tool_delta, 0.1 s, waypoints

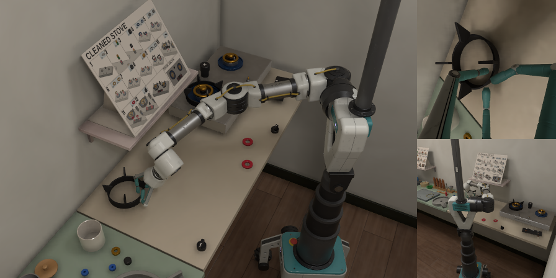R -278 1399 1116, -48 84 25, 75 55 -38, 8, tips 0 0 200, 13 8 146, -14 8 146. Base. Camera 1434, 0 70 71, 100 0 0

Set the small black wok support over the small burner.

R501508508500500501501t500500500i500500500m500500500 B500500500
